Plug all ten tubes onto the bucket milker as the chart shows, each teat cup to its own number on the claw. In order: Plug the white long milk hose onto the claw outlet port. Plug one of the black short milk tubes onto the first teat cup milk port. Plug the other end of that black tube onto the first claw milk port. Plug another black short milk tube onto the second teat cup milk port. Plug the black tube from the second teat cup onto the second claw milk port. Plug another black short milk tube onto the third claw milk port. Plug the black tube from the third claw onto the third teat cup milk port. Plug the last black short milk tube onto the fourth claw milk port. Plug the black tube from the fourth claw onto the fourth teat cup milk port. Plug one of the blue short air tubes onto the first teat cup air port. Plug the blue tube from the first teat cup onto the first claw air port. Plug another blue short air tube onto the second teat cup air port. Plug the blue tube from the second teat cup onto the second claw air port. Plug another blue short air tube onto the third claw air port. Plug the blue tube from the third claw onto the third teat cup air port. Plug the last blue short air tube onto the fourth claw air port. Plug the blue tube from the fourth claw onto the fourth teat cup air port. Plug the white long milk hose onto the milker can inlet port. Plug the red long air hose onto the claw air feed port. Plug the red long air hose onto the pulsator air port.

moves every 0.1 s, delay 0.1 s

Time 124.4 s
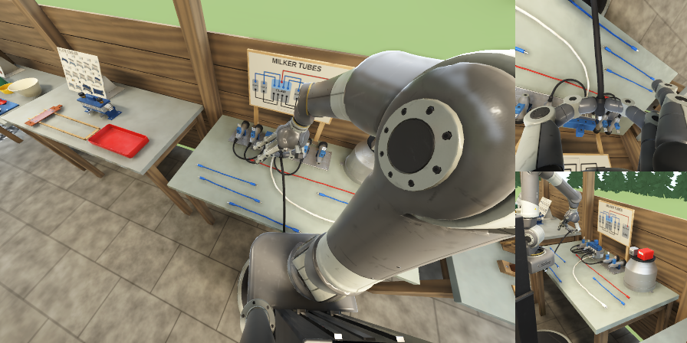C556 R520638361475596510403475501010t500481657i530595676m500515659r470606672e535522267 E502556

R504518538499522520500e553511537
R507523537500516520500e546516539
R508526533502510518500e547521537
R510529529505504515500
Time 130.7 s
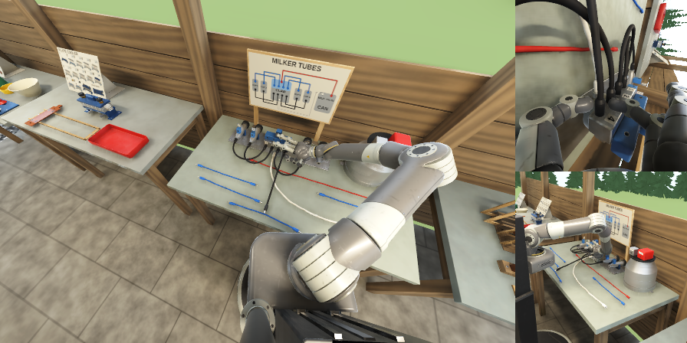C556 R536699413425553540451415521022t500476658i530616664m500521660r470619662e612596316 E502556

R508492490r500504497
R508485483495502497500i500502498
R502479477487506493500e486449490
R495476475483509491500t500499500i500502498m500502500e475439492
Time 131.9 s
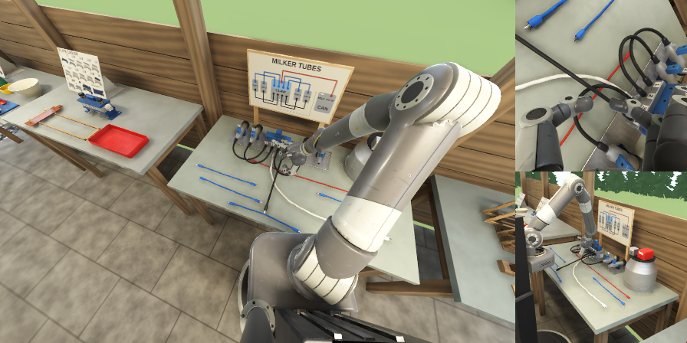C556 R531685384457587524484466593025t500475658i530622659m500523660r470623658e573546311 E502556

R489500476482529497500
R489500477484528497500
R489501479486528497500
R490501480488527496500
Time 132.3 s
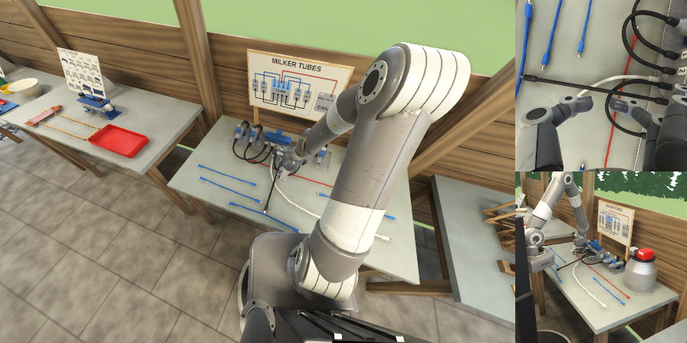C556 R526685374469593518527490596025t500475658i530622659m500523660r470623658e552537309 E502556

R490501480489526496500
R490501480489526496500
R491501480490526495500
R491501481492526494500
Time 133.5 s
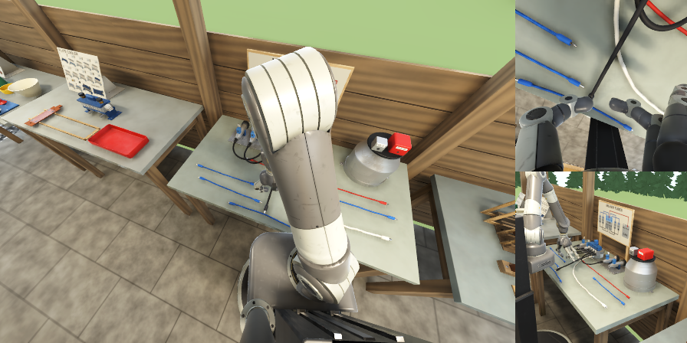C556 R514691346504600500600496501025t500475658i530622659m500523660r470623658e507535297 E502556

R490535478496515498500
R494527485498508499500
R497515491499503500500
hold
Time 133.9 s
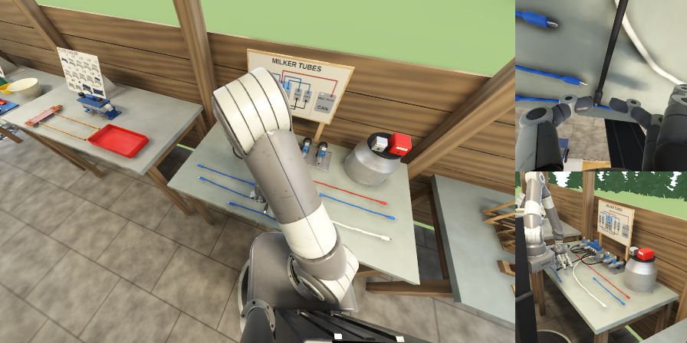C556 R510704337507600494598492481025t500475658i530622659m500523660r470623658e495544304 E502556

R500500500500500501500
hold
hold
R500502499502502499500
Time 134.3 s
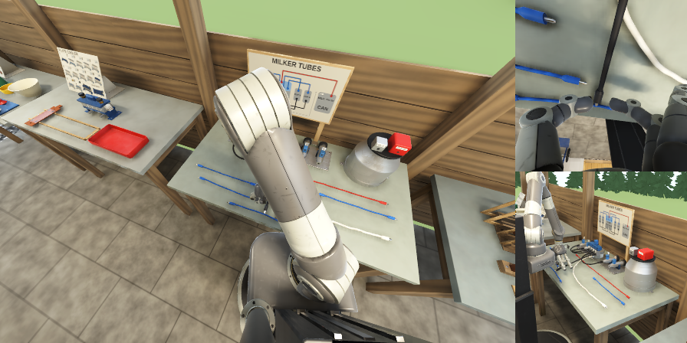C556 R510705337506600493598493480025t500475658i530622659m500523660r470623658e496545306 E502556

R500506498506505498500
R499512496509507497500
R499517496510509496500
R499518497508507497500
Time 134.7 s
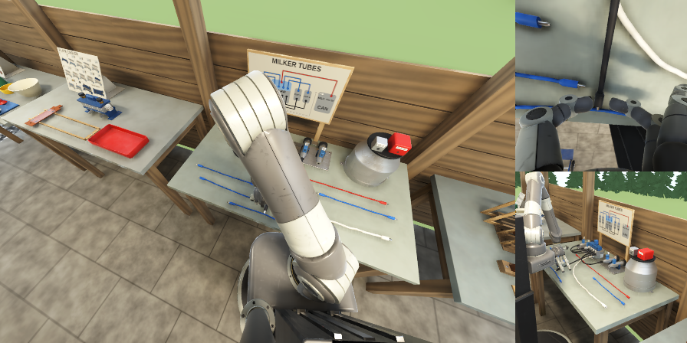C556 R509709336509600502595492471025t500475658i530622659m500523660r470623658e494546306 E502556

R500516499
R501510499
R500504500
hold
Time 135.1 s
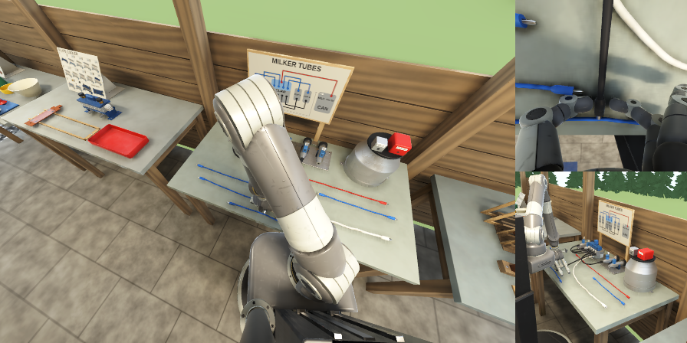C556 R509715335512599507594491467025t500475658i530622659m500523660r470623658e493550311 E502556

Rt500502500i500503498m500498500
Rt500505500m500495500
Rm500495500
Rt500504500m500495500
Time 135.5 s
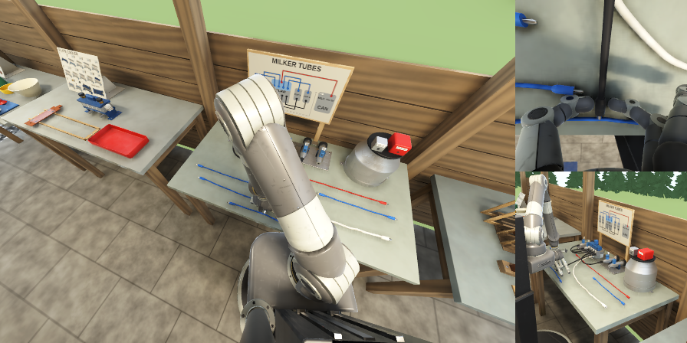C556 R509715335511599507594492467019t500478658i530624658m500520660r470623658e494550311 E502556

Rt500503500m500495500
Rt500499500m500498499
Rt500506496i500496504m500488493r500499501
Rt500513492i500493506m500478486r500495504
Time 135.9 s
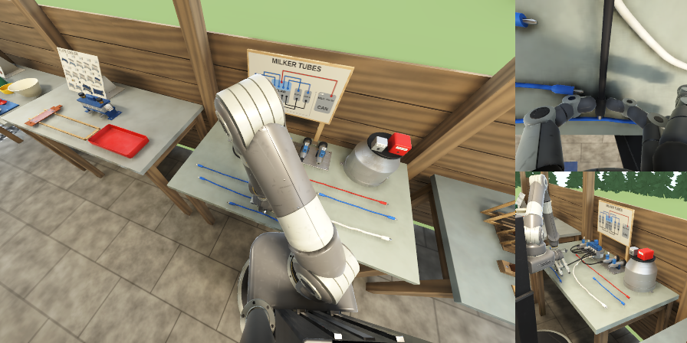C556 R509715335511599507594492467015t500479658i530624657m500517660r470623658e494550312 E502556

Rt500517489i500493506m500474482r500492507
R500494500t500516490i500492506m500475484r500492506
R500487500t500517490i500492506m500474484r500492506
R500480499t500517491i500492506r500492506
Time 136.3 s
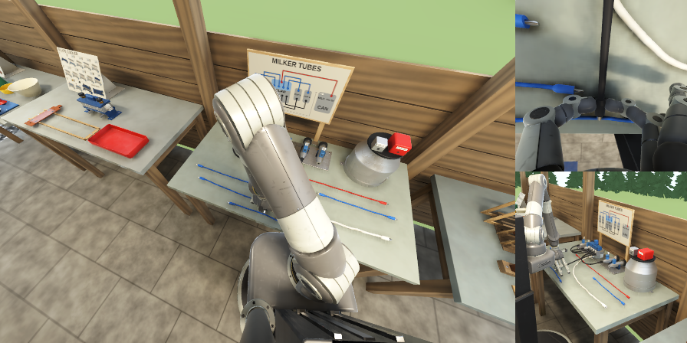C556 R509714335511599507594492467011t500481656i530617663m500515658r470616664e494549310 E502556

R501475500i500492505r500492505
R500481501i500492505
R500492502i500493504
R501499502500500499500i500493504r500495503
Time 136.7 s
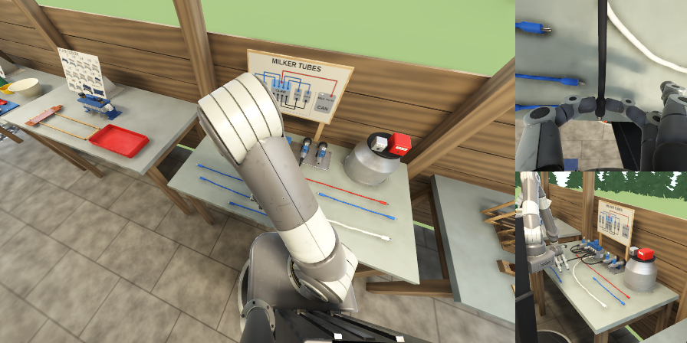C556 R509705335511599507594492467011t500481657i530607671m500515659r470606671e491543300 E502556

Rr500494503
Ri500496502
hold
Ri500497501r500496502
hold
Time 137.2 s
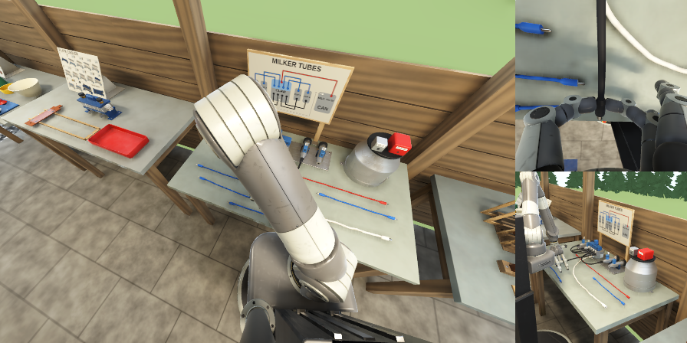C556 R509705335512599507594491467011t500481657i530599675m500515659r470599674e490544298 E502556

Ri500497501r500496501
R501500502
R507499504499495500500
R514497506498488501500
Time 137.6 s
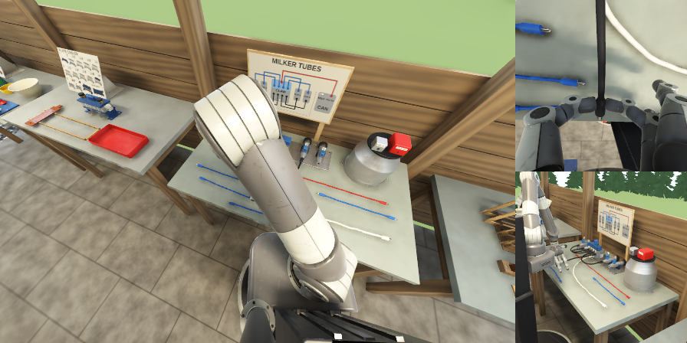C556 R510705335512599507594491468011t500481657i530596676m500515659r470594676e490544298 E502556

R524495509497480502500e530492516
R532493512496474502500e536492517
R533492513495472502500e542491517
R533492513496472502500
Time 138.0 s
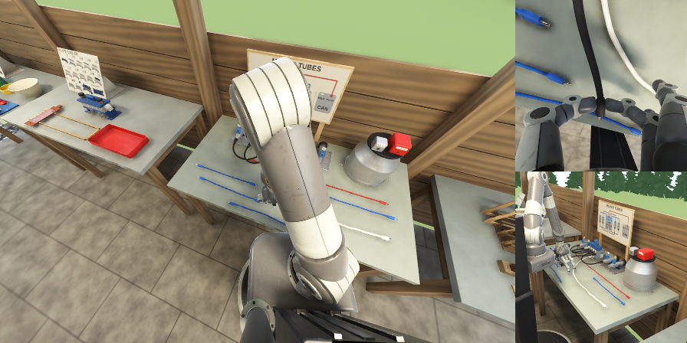C556 R521703338508600505600492501011t500481657i530595676m500515659r470595676e502541304 E502556

R533493513497472502500
R533494513497471502500
R533494513498470503500
R533494514498471503500
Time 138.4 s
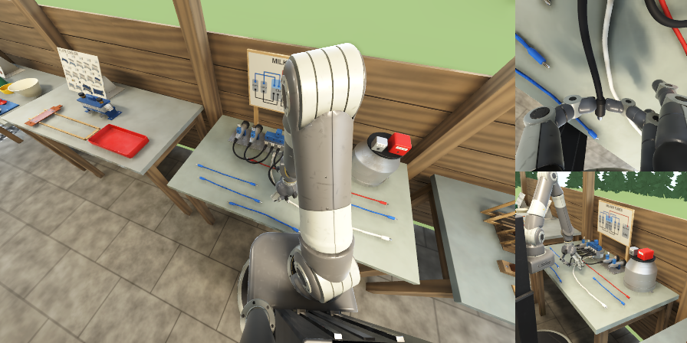C556 R534700343503600503590496544011t500481657i530595676m500515659r470595676e520538309 E502556

R533494514499471503500
R531494514500471503500
R531495514501471503500
R531496514502470503500
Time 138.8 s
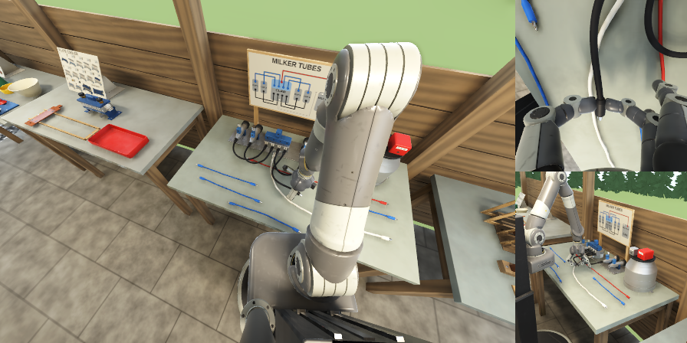C556 R548697349497600502561500579011t500481657i530595676m500515659r470595676e538537311 E502556

R531497514503469504500
R531496515504469504500
R531496516505468504500
R528498517506468504500
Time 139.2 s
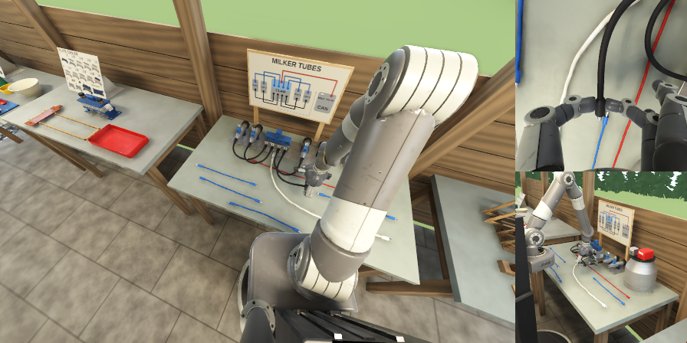C556 R562695355491599504518498598011t500481657i530595676m500515659r470595676e555538310 E502556

R526500517507468504500
R523501518508468505500
R520502519510468507500
R517504520513467508500
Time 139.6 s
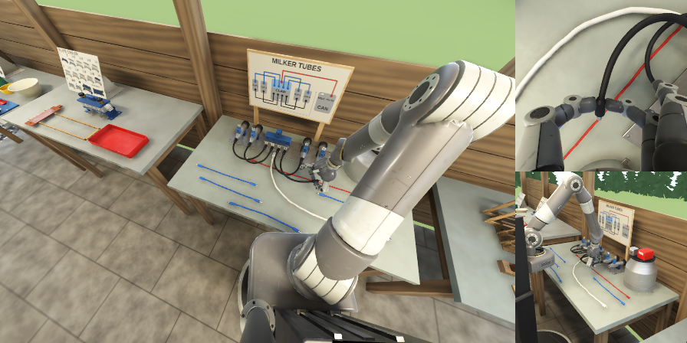C556 R572695363481598508469487594011t500481657i530595676m500515659r470595676e574543307 E502556

R514506522515467509500
R510508524517467510500
R507510525519468510500
R508514529521474507500
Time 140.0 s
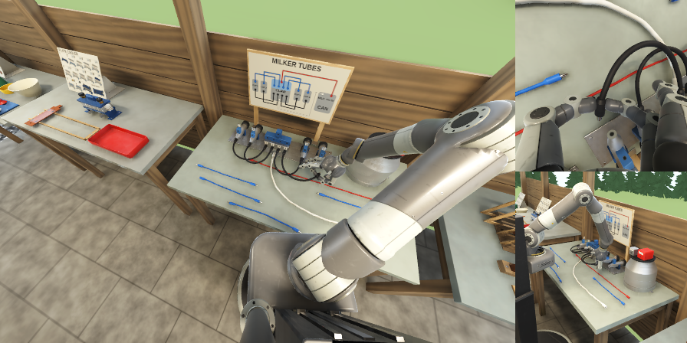C556 R577698373462591515431461562011t500481657i530595676m500515659r470595676e597556301 E502556

R511519533522482504500
R510520530518491501500
R508517521511499499500
R504509512506502498500
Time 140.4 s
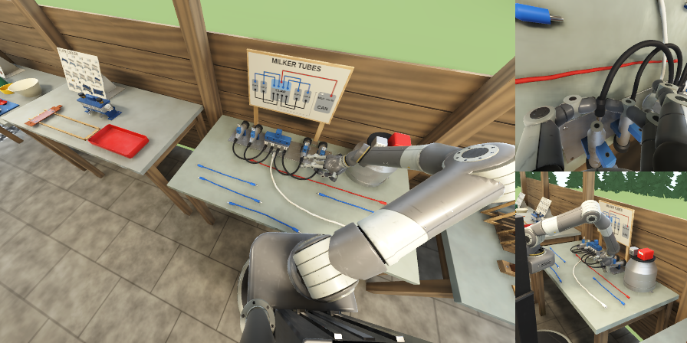C556 R581705385453584528422446532011t500481657i530595676m500515659r470595676e615576297 E502556

R500503504
hold
Rt500517490i500499500m500474485r500500501
hold
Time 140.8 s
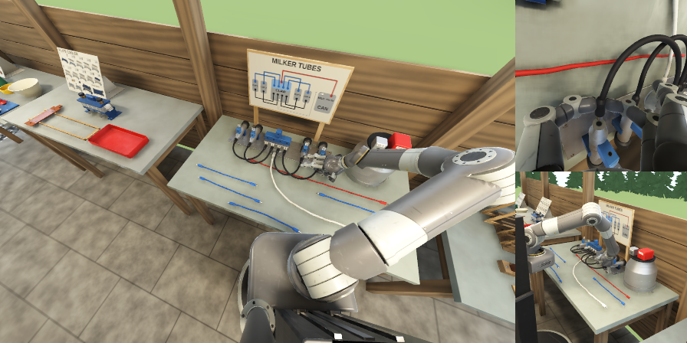C556 R583707388455583533422446531011t500481657i530595676m500515659r470595676e617579297 E502556

R501500503500498500500
R503500507499495501500
R504500508498496501500
R503500507
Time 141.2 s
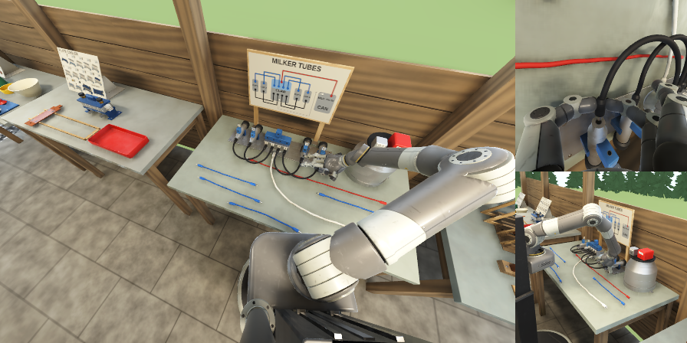C556 R583707390453583531421445528011t500482657i530594676m500515659r470595677e617580298 E502556

R501499506
R502499505
R502500505
R502500505
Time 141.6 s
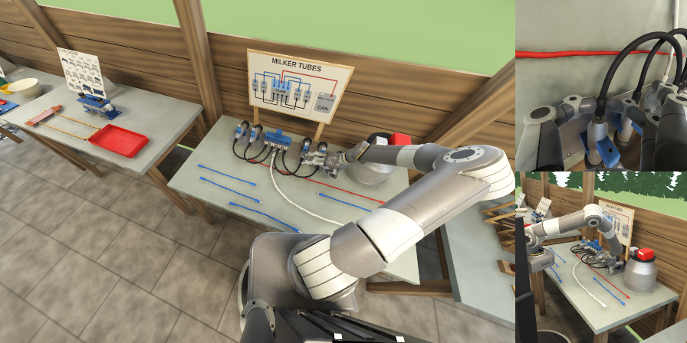C556 R584707393453583530421445529011t500482657i530594676m500516660r470595677e617582300 E502556

R503499506
R504499508
R504499508m500472482
R504498510
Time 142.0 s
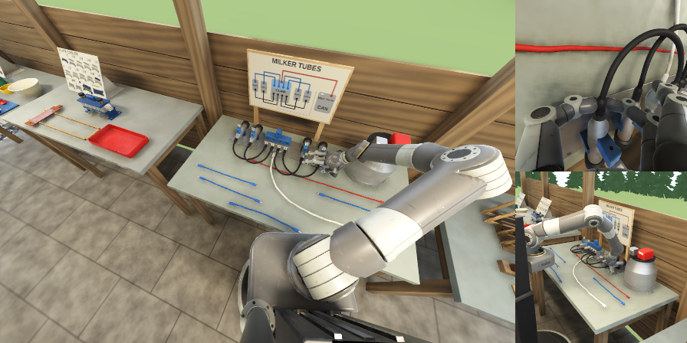C556 R585707395453583529421445529010t500483656i530594676m500516660r470595677e616582302 E502556

R505498512
R506497514t500515492m500472481
R505497511
R505497511501499499500
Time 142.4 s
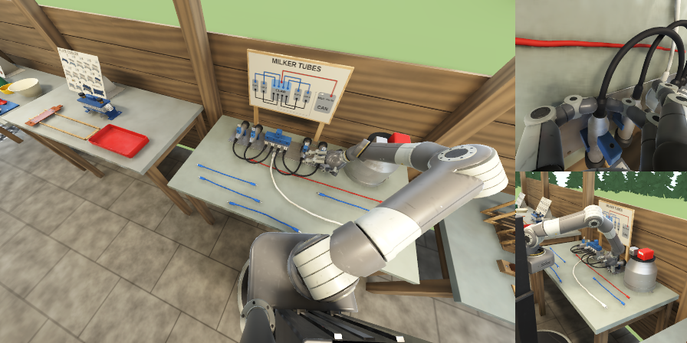C556 R586707396453583529422445529010t500483656i530594676m500516660r470595677e616583303 E502556

hold
hold
R502498505
R500499500
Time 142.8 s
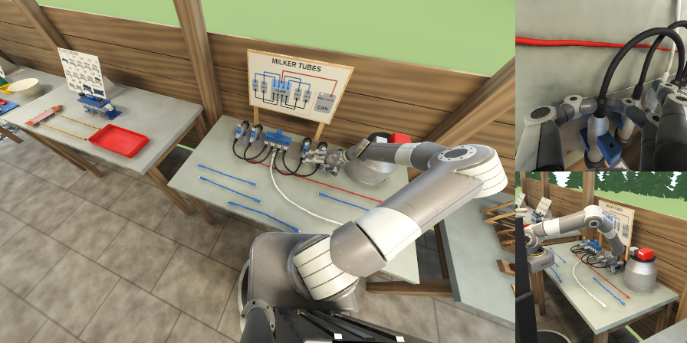C556 R586707396453583529421445528010t500483656i530594676m500516660r470595677e616583303 E502556

R500499498
R499499498
R499499498
hold
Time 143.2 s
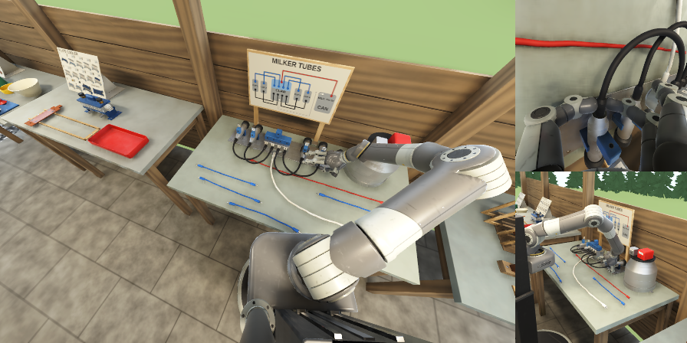C556 R586707395453583530421446528010t500483656i530594676m500516661r470595677e616582301 E502556

hold
Rt500508496m500484491
Rt500500499m500499500
Rt500498500m500501500
Rt500498500m500502500
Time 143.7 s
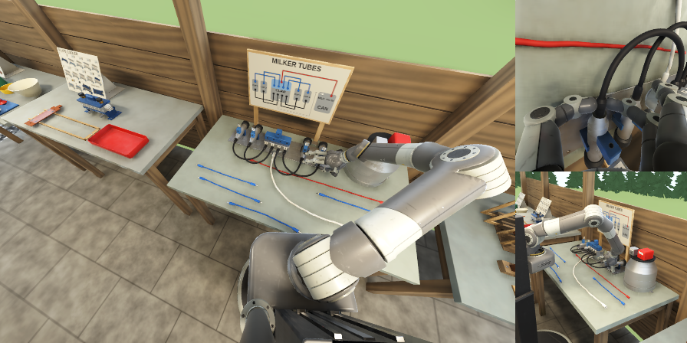C556 R586707395453583530421446528013t500481656i530594676m500517662r470595677e616582302 E502556

Rt500497500m500503499
Rt500496500i500502499m500504499r500502499
hold
Rt500499501i500513494r500513493
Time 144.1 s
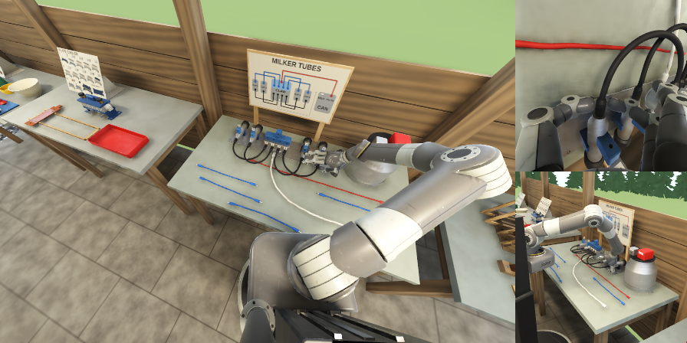C556 R585707395453583529421446528020t500478656i530595676m500521661r470595676e616582301 E502556

R502496497t500499501i500516491r500517490
R504489491i500519488m500500499r500520487
R502477484499498497500i500515489r500516489
R496466476498495492500t500500501i500513491r500511491
